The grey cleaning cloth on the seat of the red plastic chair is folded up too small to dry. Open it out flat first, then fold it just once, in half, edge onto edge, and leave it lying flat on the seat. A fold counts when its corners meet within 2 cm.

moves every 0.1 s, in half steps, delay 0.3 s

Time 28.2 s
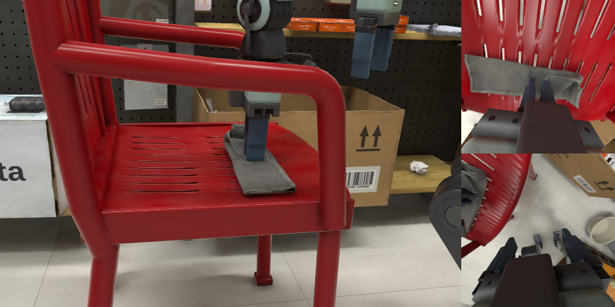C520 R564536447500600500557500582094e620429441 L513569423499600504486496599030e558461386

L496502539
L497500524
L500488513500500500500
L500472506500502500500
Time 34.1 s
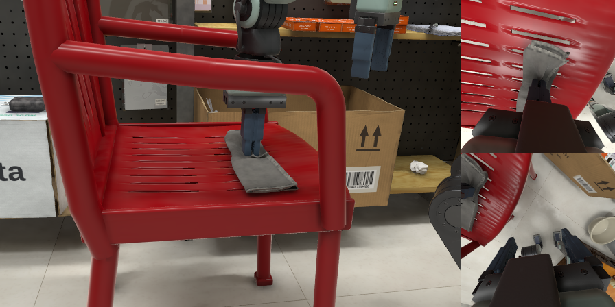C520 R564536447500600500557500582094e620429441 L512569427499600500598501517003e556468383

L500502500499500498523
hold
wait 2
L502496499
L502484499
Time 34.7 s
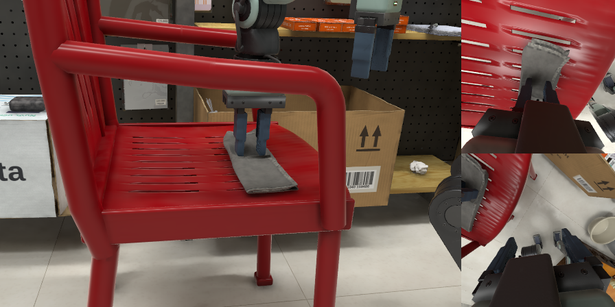C520 R564536447500600500557500582094e620429441 L512569427500600500598500517026e555468383

L502470493
L504456480
L504452469
L506458462
L506470468
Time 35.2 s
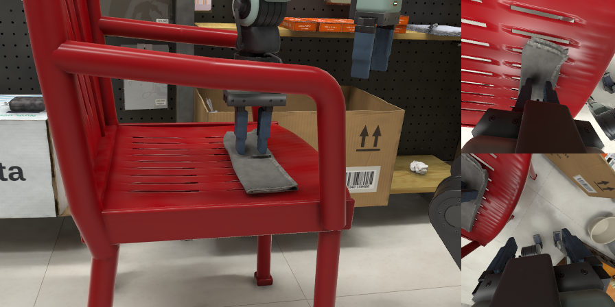C520 R564536448500600500557500582094e620429441 L512567427500600500598500517026e556467383

hold
L503494489
L501498496
hold
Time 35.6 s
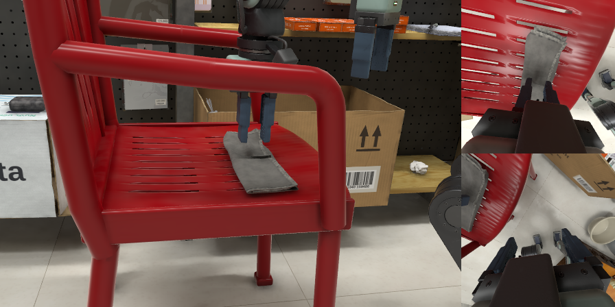C520 R564536448500600500557500582094e620429441 L513561423500600500598500517026e556460379

hold
L499504509
L495510523
L491520541
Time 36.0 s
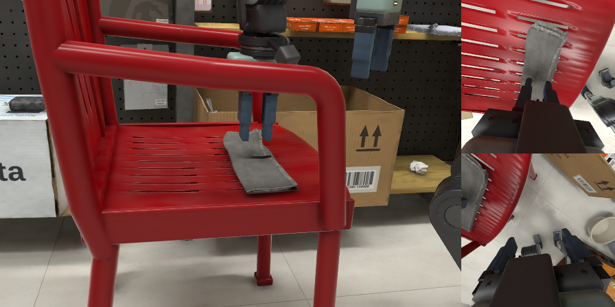C520 R564536447500600500557500582094e620429441 L513560421500600500598500517026e556458378

L487528557
L487534563
L489536563
L492536545
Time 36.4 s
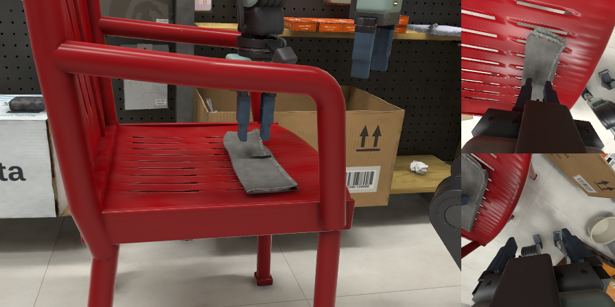C520 R564536447500600500557500582094e620429441 L512562425500600500598500517026e556460380

L494534527
L497524511
hold
L499506503501500502497
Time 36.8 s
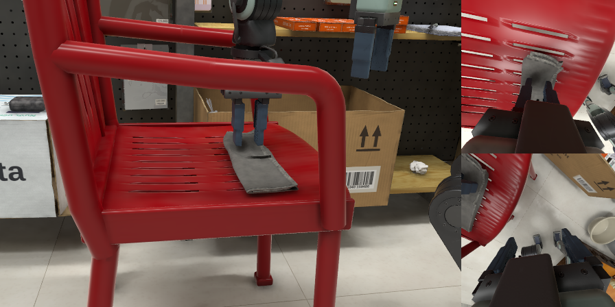C520 R564536447500600500557500582094e620429441 L511567433501600500598500517026e556470387

hold
L500502500500500500490
hold
L502502499500500500509
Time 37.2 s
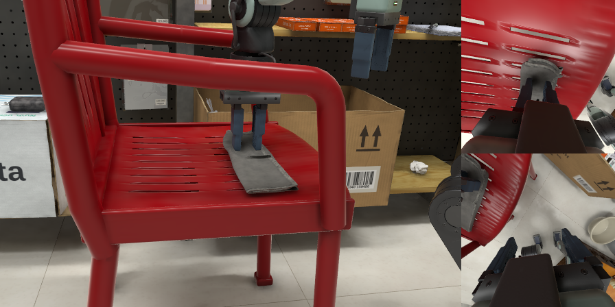C520 R564536448500600500557500582094e620429441 L510569434500600500598500517024e557473388

hold
hold
hold
hold
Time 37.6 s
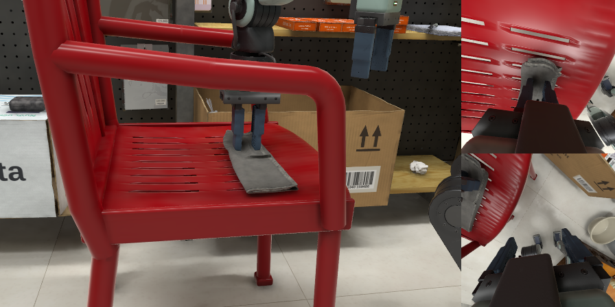C520 R564536448500600500557500582094e620429441 L510569434500600500598500517025e557473388

L500502500500500500495
hold
hold
L500502500500500500495
hold
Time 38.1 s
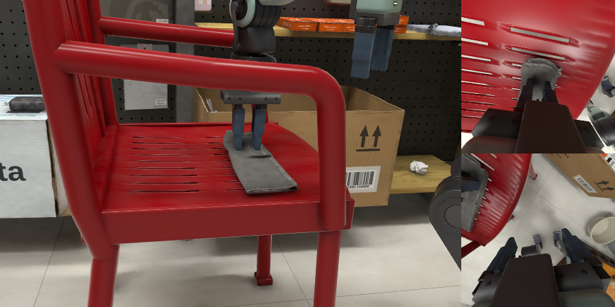C520 R564536447500600500557500582094e620429441 L511569434500600500598500517020e557473388

L500502500500500500495
hold
L500502500500500500497
hold
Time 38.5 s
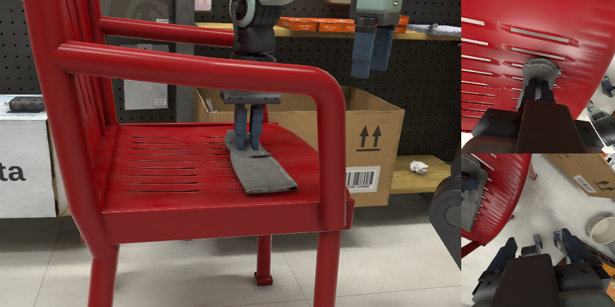C520 R564536447500600500557500582094e620429441 L510569434500600500598500517011e557473388

L500502500500500500497
hold
hold
L500502500500500500518
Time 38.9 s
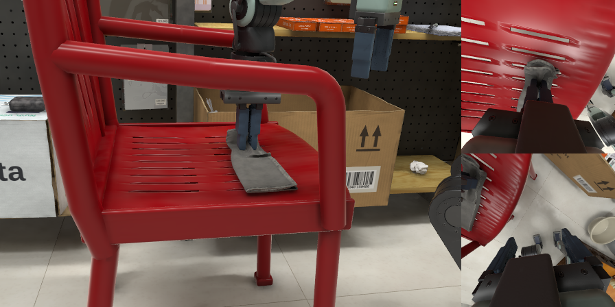C520 R564536447500600500557500582094e620429441 L510569434499600500598501517007e557473388

hold
hold
hold
L500496500
L500486500
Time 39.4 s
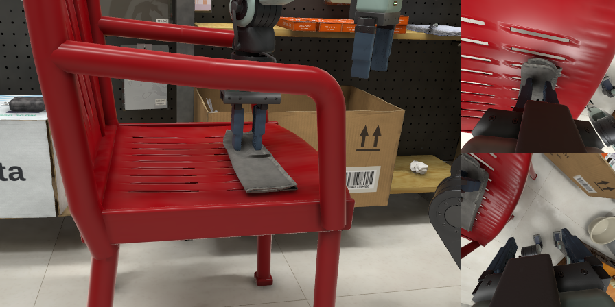C520 R564536447500600500557500582094e620429441 L510569434499600500598501517025e557473388

L501472491
L504460480
L507458458
L511468433
L514480415
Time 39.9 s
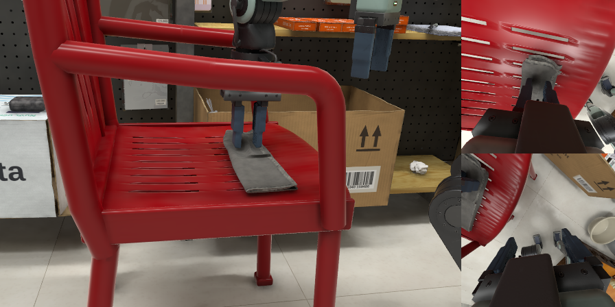C520 R564536448500600500557500582094e620429441 L511567434500600500598501517025e557471388

L516488408
L514492415
L513494430
L509496453
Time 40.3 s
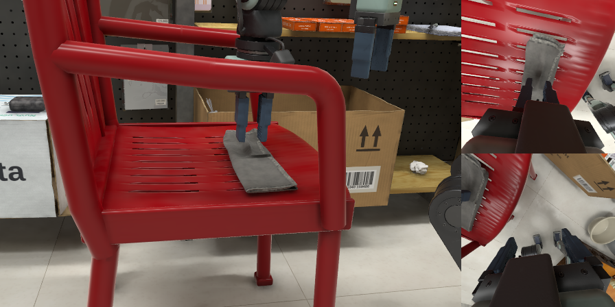C520 R564536448500600500557500582094e620429441 L512562425499600500598501517025e556462382

L506498473
hold
hold
hold
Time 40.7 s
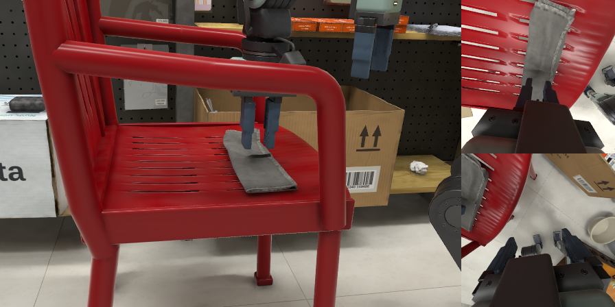C520 R564536447500600500557500582094e620429441 L514561414499600500598501518025e556456374

hold
L501508496
L501518489
L503532484
L504542480
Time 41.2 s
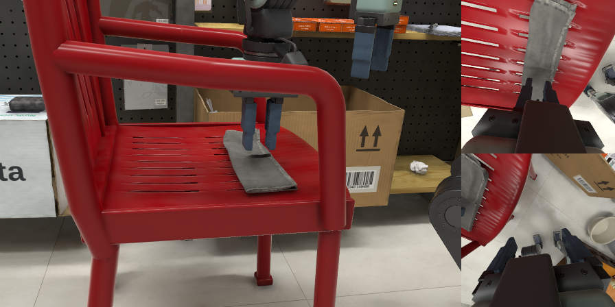C520 R564536447500600500557500582094e620429441 L514561413499600500598501517025e556455373

L503542484
L503536491
L501524497
hold
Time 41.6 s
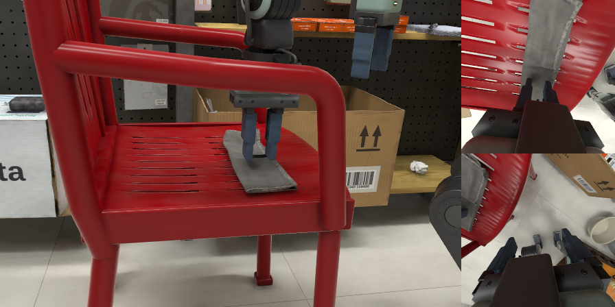C520 R564536448500600500557500582094e620429441 L514565411499600500598501518025e556457373

hold
hold
L500502500500500500495
hold
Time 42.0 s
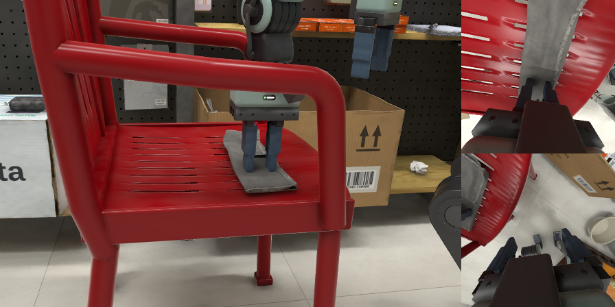C520 R564536447500600500557500582094e620429441 L515569410499600500598501518025e555459373

L500502500499500498495
hold
L500502500499500498495
hold
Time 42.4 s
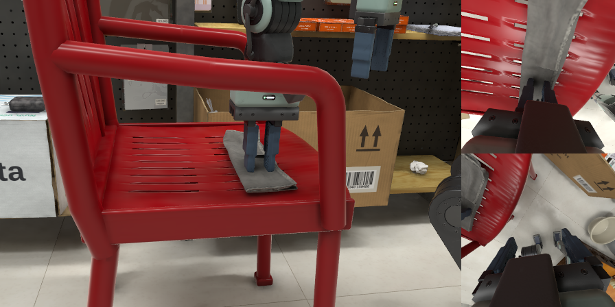C520 R564536447500600500557500582094e620429441 L514569410499600500598501518016e555459373

L502502499500500500497
hold
L502502499500500500497
hold
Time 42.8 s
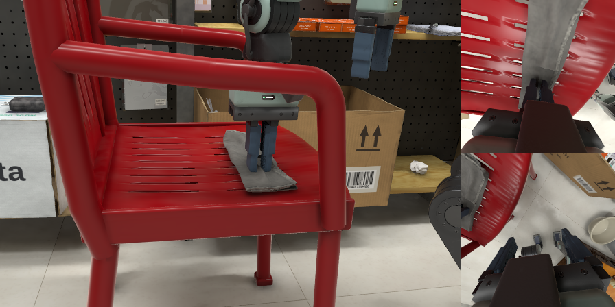C520 R564536447500600500557500582094e620429441 L514569410500600500598500518007e555459373

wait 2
L496488501
L492474501
L475450500
L455434498
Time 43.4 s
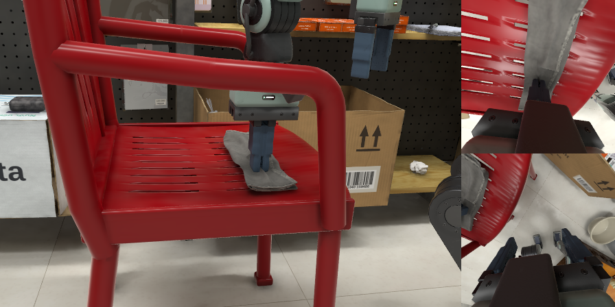C520 R564536447500600500557500582094e620429441 L514569410500600500598500518002e555459373

L427444495
L407470493
L407510493
L420538493
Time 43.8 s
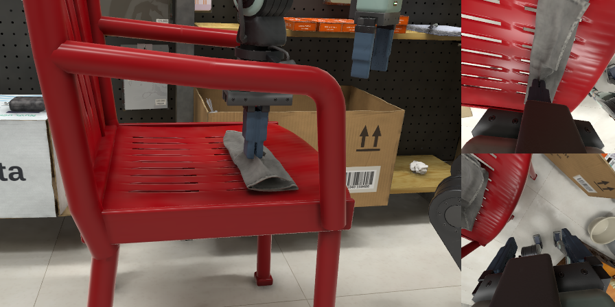C520 R564536448500600500557500582094e620429441 L511562410500600500598500518002e555457372

L444552496
L466550499
L481536500
hold
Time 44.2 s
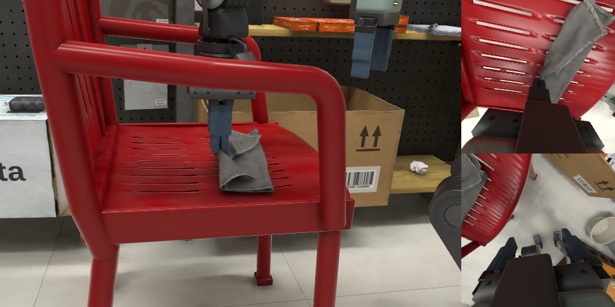C520 R564536447500600500557500582094e620429441 L497563409500600500598500518002e553466373

L496508499
hold
hold
hold
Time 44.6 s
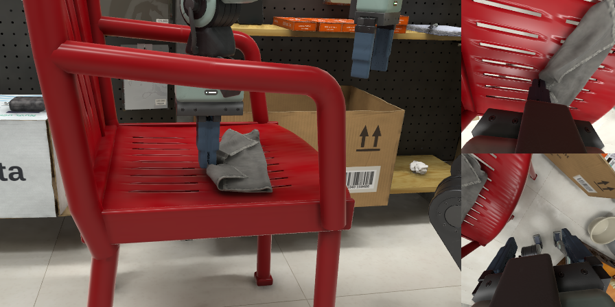C520 R564536447500600500557500582094e620429441 L494568409500600500598500518002e552476376

L500502500500500500528
hold
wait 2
L500492500
L500478500
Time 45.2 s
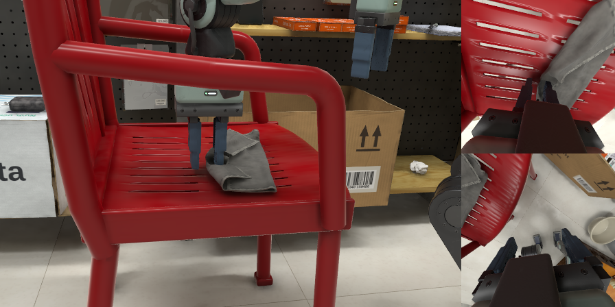C520 R564536448500600500557500582094e620429441 L494568409500600500598500518030e552476376

L506456504500502500500
L513430513500508500500
L533414529500518500500
L556410549500534500500
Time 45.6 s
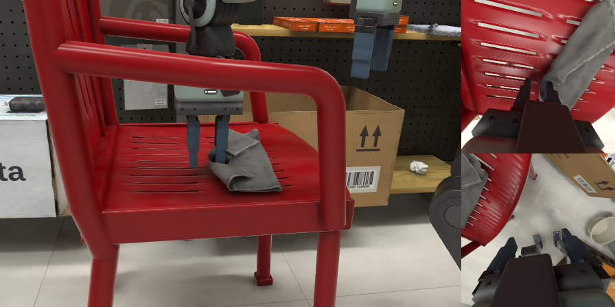C520 R564536447500600500557500582094e620429441 L494567409500600500598500518030e552476376

L574414564500548500500
L582420570500558500500
L574430564500556500500
L561442549500548500500
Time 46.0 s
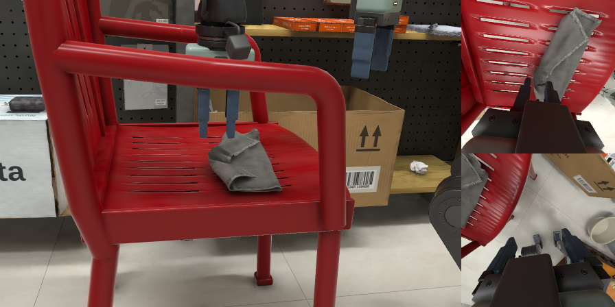C520 R564536447500600500557500582094e620429441 L499555414500600500600500508030e554465375

L541460535499534498500
hold
hold
hold
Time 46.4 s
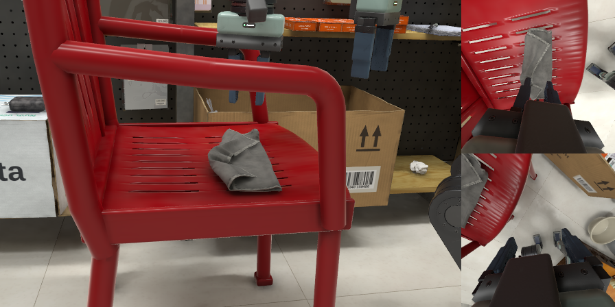C520 R564536447500600500557500582094e620429441 L510545423499600500598501480030e558453376

hold
hold
L503512503501504502470
L504526505501508502500
L508550510501516502500e490528501
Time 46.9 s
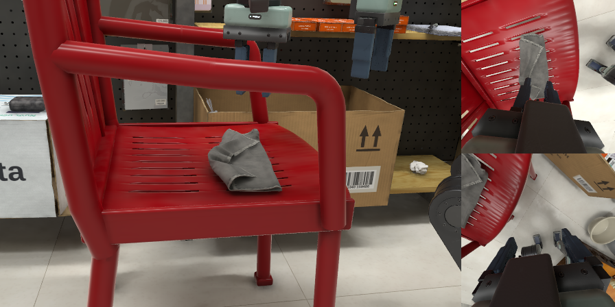C520 R564536448500600500557500582094e620429441 L512543424500600500597500474030e559451376

L509572516501522502500
L511592520501526504500
L511604522501526504500
L509600516503520503500
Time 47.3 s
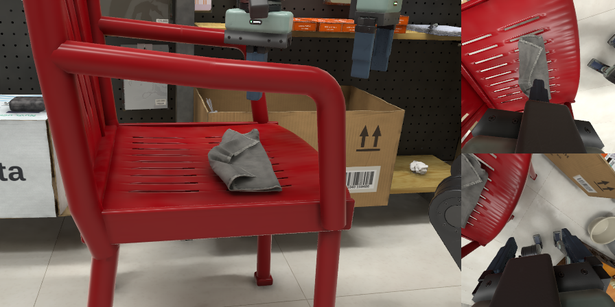C520 R564536448500600500557500582094e620429441 L512545425499600500596501471000e558452377

L508590510
L503570503
L501552502
L500532500
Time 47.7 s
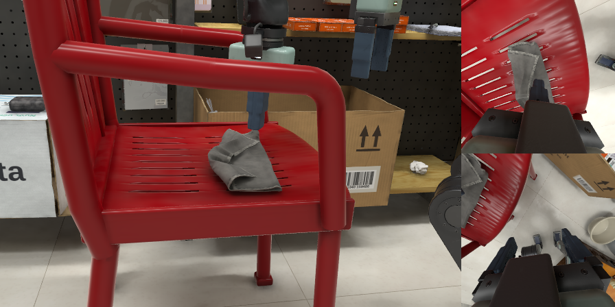C520 R564536447500600500557500582094e620429441 L514559428498600501591502459000e556461379

hold
hold
hold
hold
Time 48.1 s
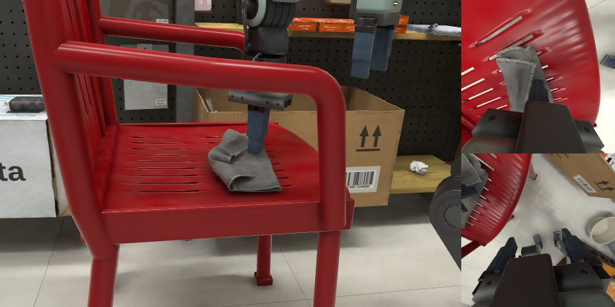C520 R564536448500600500557500582094e620429441 L514569428498600502590503457000e555467381

L487502506500500500540
L473502513500500500540
L462502519499500498540
L456502521499500498540
L453502522500500500540
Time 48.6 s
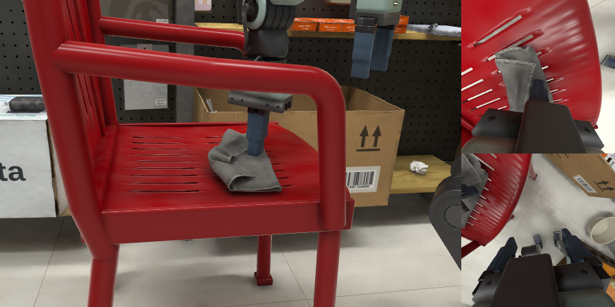C520 R564536447500600500557500582094e620429441 L514569428497600502590503457009e555467381

L454502521500500500517
L466502518
L478500511
L491488505
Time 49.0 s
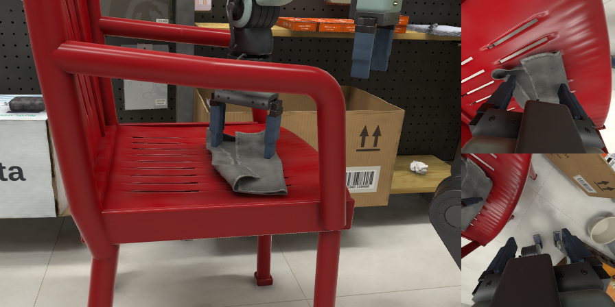C520 R564536447500600500557500582094e620429441 L508569431498600501590502457089e555474384

L496474501500500500500
L499448498497494499500
L501426491497486497500
L508412478499462496500
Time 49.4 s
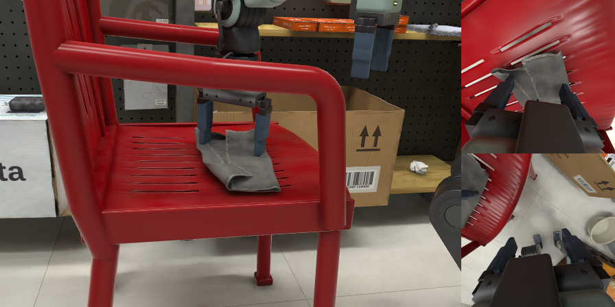C520 R564536447500600500557500582094e620429441 L504569433498600501590502457094e556479387

L513410464499436498500
L516416459499420498500
L516426459500414500500
L512442466499428498500
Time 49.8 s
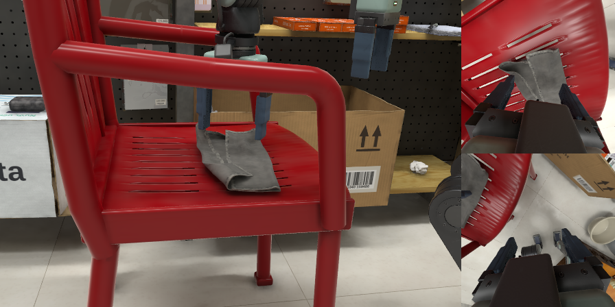C520 R564536448500600500557500582094e620429441 L504560432499600500593501463094e556473386

L509458476500444500500
L506474485500466500500
hold
L501494497500492500500
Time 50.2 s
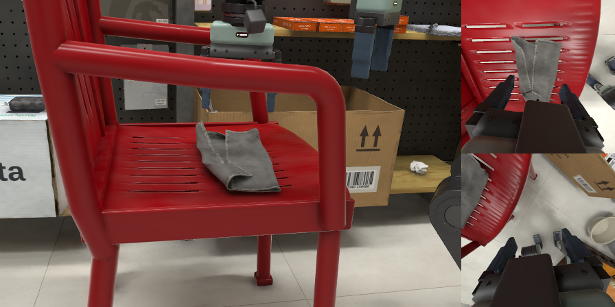C520 R564536448500600500557500582094e620429441 L506548427500600500600500502094e557459380

hold
hold
hold
L503510489500492500460
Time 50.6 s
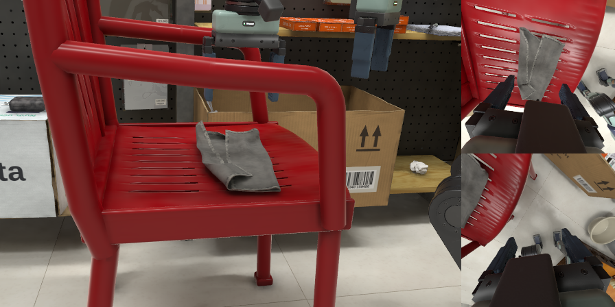C520 R564536447500600500557500582094e620429441 L507545425499600500599501517094e558455379

L509520476500480500460
L516540453500460500460
L525556435499442503460
L530572418499428503460
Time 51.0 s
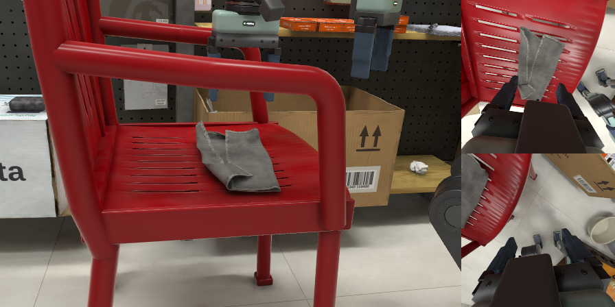C520 R564536447500600500557500582094e620429441 L507545424499600500598500519064e558455379

L532582413499424503482
L527588428499438503500
L518588454499460503500
L509576476
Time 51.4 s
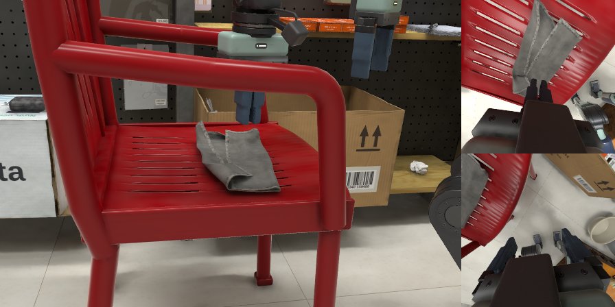C520 R564536448500600500557500582094e620429441 L510554415499600499589502546000e558453376

L505560490500492500500
L501538496
hold
L500508500
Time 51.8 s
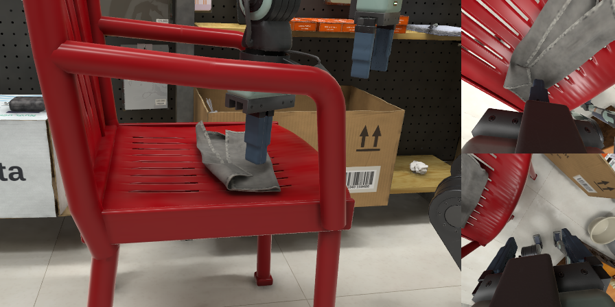C520 R564536448500600500557500582094e620429441 L513566408498600498577503564000e556455374

hold
hold
L488502489500500500540
L477502480500500500540
L466502469500500500540
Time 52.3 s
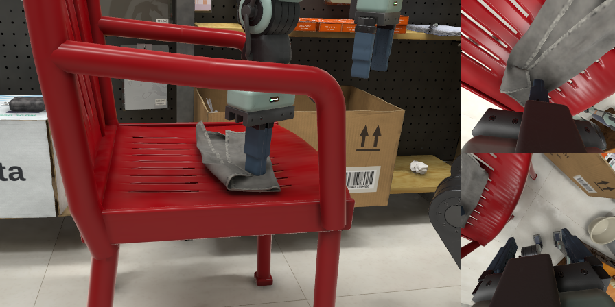C520 R564536447500600500557500582094e620429441 L513569407498600499576502565000e556458375

L464502468500500500540e487522475
L461502465500500500540
L464502468500502500527
L470502474
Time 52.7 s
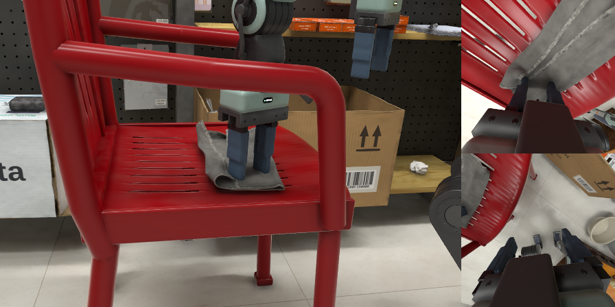C520 R564536447500600500557500582094e620429441 L510569405498600499576502565054e555459373

L482500485498502501500
L491488492
L497472499496500499500
L499446509495506497500
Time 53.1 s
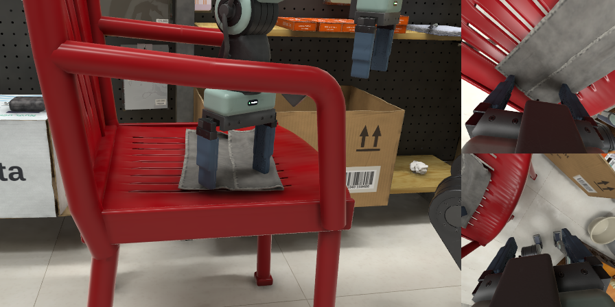C520 R564536448500600500557500582094e620429441 L505569400498600499576502565094e553462370

L499424523496516495500
L501414552501538496500
L503414579506560498500
L504420596506576498500
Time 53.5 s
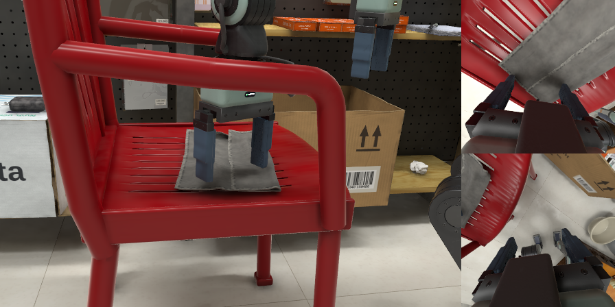C520 R564536447500600500557500582094e620429441 L504565400499600497577503564094e554460369

L504428596504582499500
L503440579502572499500
L503456560502558499500
L501472535500536500500
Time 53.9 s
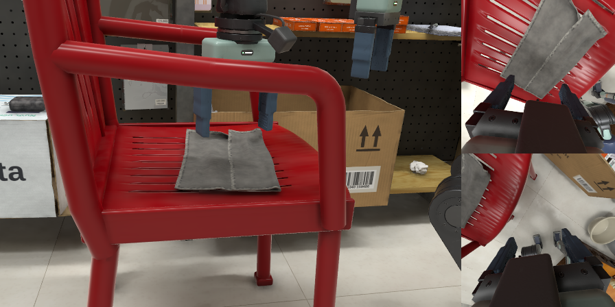C520 R564536447500600500557500582094e620429441 L504552411500600499592500539094e556456372

hold
L501494508500508500500
hold
hold
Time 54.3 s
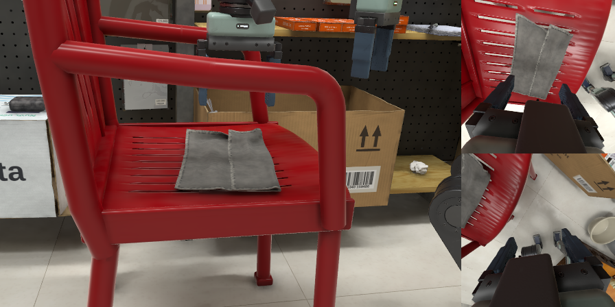C520 R564536447500600500557500582094e620429441 L505545420500600500599500511094e557456375

hold
L495512497500500500460
L492524496500502500460
L484546495501504497460
L477564493501506497460
